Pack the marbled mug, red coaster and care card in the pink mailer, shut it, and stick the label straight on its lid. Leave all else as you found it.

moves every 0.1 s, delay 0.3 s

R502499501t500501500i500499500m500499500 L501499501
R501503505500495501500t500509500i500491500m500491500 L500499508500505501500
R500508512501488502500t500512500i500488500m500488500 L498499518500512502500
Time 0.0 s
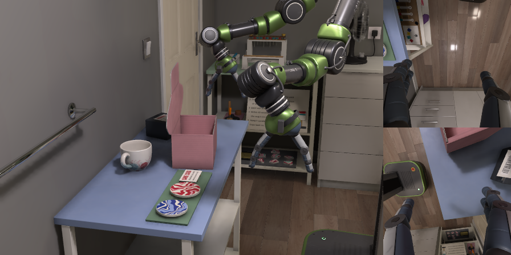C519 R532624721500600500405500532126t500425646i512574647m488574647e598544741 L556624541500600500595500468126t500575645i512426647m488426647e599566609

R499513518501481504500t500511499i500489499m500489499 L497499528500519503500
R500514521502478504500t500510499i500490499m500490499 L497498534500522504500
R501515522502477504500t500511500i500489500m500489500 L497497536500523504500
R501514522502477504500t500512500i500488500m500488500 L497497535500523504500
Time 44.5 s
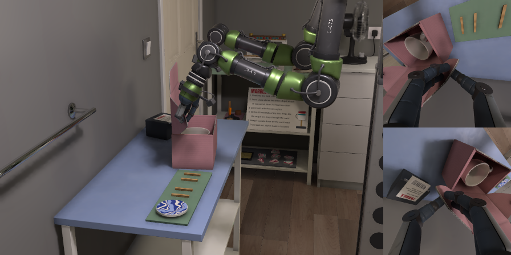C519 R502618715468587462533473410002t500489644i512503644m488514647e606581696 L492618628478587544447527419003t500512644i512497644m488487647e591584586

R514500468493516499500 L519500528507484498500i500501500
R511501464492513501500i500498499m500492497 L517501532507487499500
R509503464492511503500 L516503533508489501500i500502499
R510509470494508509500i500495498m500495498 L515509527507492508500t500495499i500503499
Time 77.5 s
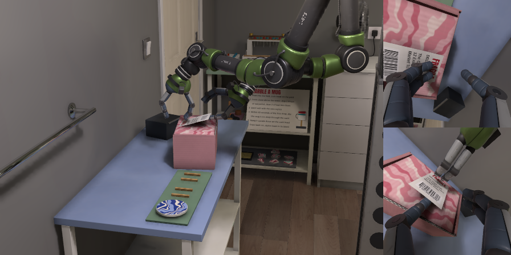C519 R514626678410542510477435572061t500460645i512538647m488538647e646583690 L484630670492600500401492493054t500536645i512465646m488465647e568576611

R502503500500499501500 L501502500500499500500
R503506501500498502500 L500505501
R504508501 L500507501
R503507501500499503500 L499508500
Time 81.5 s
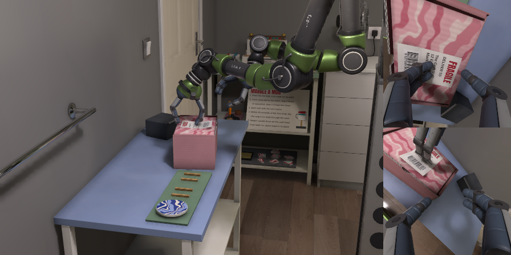C519 R531620699426567501454448572060t500461645i512538647m488538647e645583684 L493635670492600500401492492055t500536645i512465647m488463647e574579608

hold
Li500497501
L502503499m500501501
L507503498i500498501
L513503498m500502500
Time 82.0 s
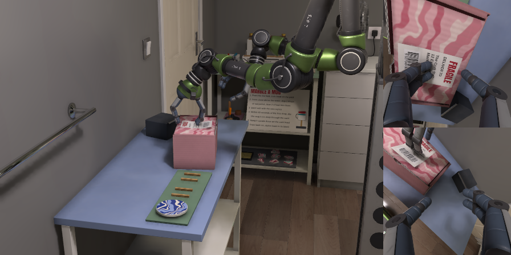C519 R533618706426567501454448572060t500461645i512538647m488538647e644583683 L494635670492600500401492492055t500536645i512463646m488464646e574579608

L518503497i500498501m500501500
L521503497
L522503497m500498500
L521503497
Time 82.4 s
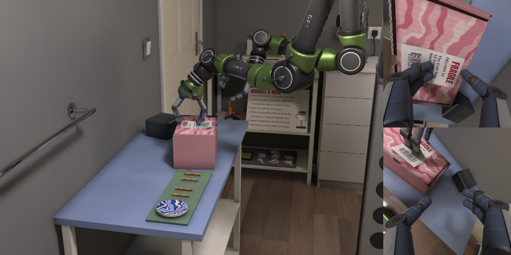C519 R533618706426567502454448572060t500461645i512538647m488538647e644583683 L496635670492600500401492492053t500536645i512465646m488467647e575579607

L519503497
L516501498i500494501m500498501
L512490497
L507478493
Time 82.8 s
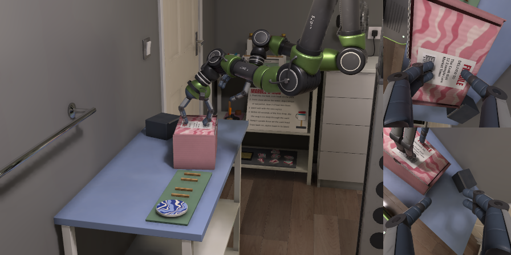C519 R533618706426567502454448572060t500461645i512538647m488538647e645583683 L501635669492600500401492492052t500536645i512466646m488466646e579581604

L504469478i500499500
L504468460i500503499m500501499
L505471444
L506472437
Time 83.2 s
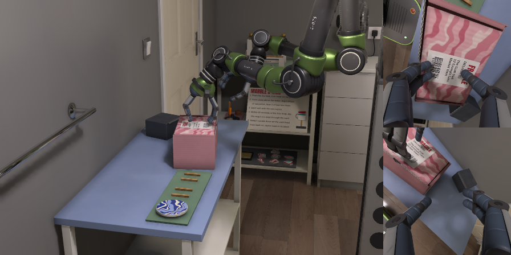C519 R533618706426567502454448572060t500461645i512538647m488538647e644583683 L505631668492600500401492492056t500536645i512461647m488464647e581582602

L506474434
L506476437i500501500
L505483456
L503491477
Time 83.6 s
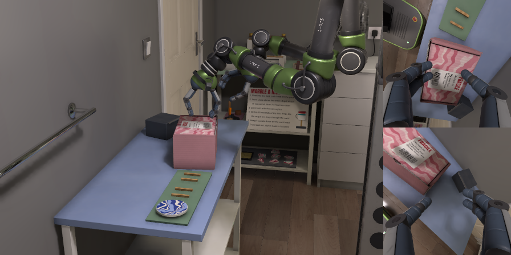C519 R533618706426567501454448572060t500461645i512538647m488538647e644583683 L506622653491600501401492492054t500536645i512464647m488465646e587584593

hold
hold
hold
hold
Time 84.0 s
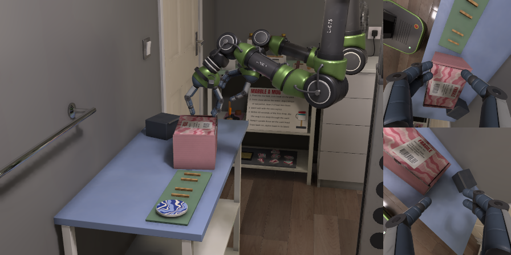C519 R533618706426567502454448572060t500461645i512538647m488538647e644583683 L507616636492600501401492492054t500536645i512465647m488465646e594585585

L501499499
hold
hold
hold
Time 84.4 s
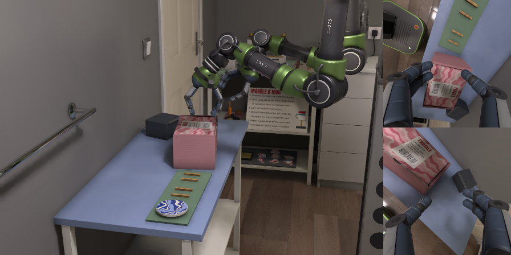C519 R533618706426567502454448572060t500461645i512538647m488538647e644583683 L507616636492600500401492492054t500536645i512465647m488465646e594585585

hold
hold
hold
hold
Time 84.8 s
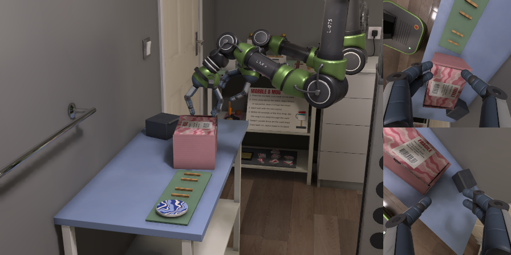C519 R533618706426567502454448572060t500461645i512538647m488538647e644583683 L507616636492600500401492492054t500536645i512465647m488465646e594585585

hold
hold
hold
hold
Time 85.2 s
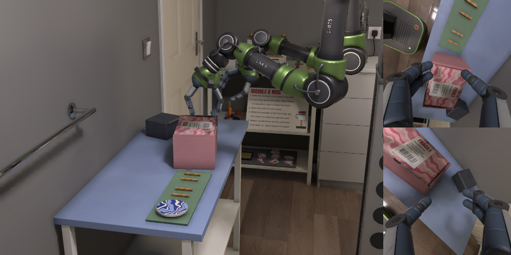C519 R533618706426567502454448572060t500461645i512538647m488538647e644583683 L507616636492600500401492492054t500536645i512465647m488465646e594585585

done
